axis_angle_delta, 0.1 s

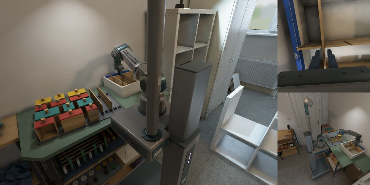R 733 -260 103, 0 -15 -99, -100 4 0, 20. Base. Camera -382 501 617, 65 -59 -48, -68 -74 -2

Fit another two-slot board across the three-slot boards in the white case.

position: -1.0 1.4 3.6; rotation: 0.07 0.10 0.99 0.2
